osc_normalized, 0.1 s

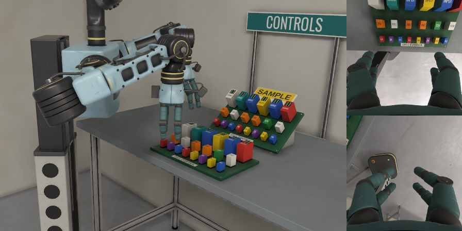R 297 -385 222, 0 0 -100, -10 -99 0, 36, tips 18 -26 131, 19 26 131, -19 26 131, -19 -26 131. L 351 -54 221, -1 0 -100, 66 -75 0, 112, tips 18 66 131, 19 -66 131, -19 -66 131, -19 66 131. Base. Camera 243 -1307 541, 6 96 -28, 100 -6 2

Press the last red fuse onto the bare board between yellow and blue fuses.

done
